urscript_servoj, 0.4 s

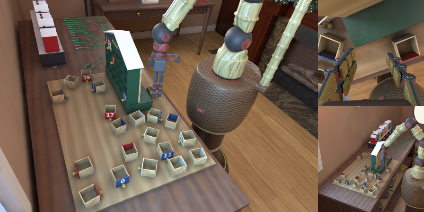R joints 21 -1 35 113 1 33 17, 422 -149 115, 0 1 -100, -63 -78 -1, 59. Torso joints 262. Camera 1095 444 778, -58 -48 -65, -70 70 11
servoj([0.3732, -0.0166, 0.6169, 1.9653, 0.0181, 0.5763, 0.2903])
rq_move(140)
set_torso([0.262])

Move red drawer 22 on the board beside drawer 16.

servoj([0.5604, -0.0587, 0.6349, 2.0262, -0.0071, 0.5403, -0.1963])
